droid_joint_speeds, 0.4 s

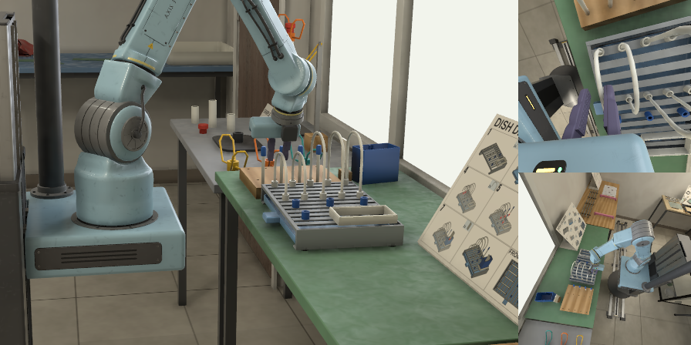R joints -38 27 -29 128 46 44 43, 436 166 106, 0 33 -94, 100 -2 0, 21. Torso joints 480. Base. Camera -33 -1624 538, 22 94 -25, 97 -22 2

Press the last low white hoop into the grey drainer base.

[-0.01, -0.01, -0.01, -0.02, -0.04, 0.02, 0.03, 0.71, 0.000, 0.000, 0.000, 0.000]
